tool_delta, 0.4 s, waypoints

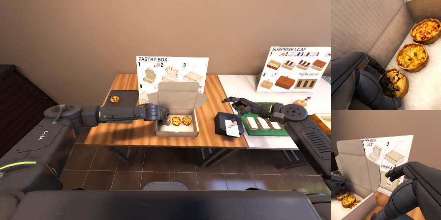R 300 417 315, -78 62 -4, -25 -26 93, 81, tips 13 -11 103, 20 89 104, 5 90 105, -8 34 56, -18 33 50. L -1 566 358, 5 100 -3, -44 0 -90, 32, tips 13 -9 104, 13 -70 105, 5 -38 53, -9 -36 47, -18 -35 42. Base. Head 0 53. Camera 587, 0 80 61, 100 0 0

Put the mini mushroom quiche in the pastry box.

R500500500500500500500t500500500r500500500l500500500 L500500500500500500507t500506500i500494500m500500500r501501501l500500500 B500500500
